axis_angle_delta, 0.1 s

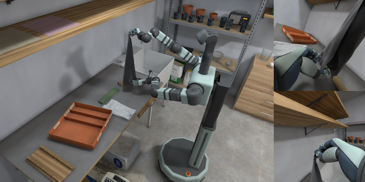R 673 -87 1439, 88 -10 -46, 10 -92 37, 0, tips 14 45 100, 18 49 106, 3 43 104, -10 40 103. L 622 -83 1001, 90 -34 -26, -35 -94 1, 43, tips 13 -11 105, 18 -67 105, 4 -67 106, -10 -68 102. Base. Camera 78 1286 2039, 28 -73 -62, -93 -38 3

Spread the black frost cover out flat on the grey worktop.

right position: 0.0 0.0 0.0; thumb: 0.3 2.2 -1.5; index: -0.1 -2.3 -1.1; middle: 0.1 -0.7 -0.4; ring: 0.0 0.0 0.0
left position: 0.2 -0.1 -0.1; rotation: 0.09 0.61 -0.79 0.1; gripper: 4.2; thumb: 0.0 -0.1 0.0; index: 0.0 0.0 0.0; middle: 0.0 0.1 0.0; ring: 0.0 0.1 0.0
base: 0.0 0.0 0.0
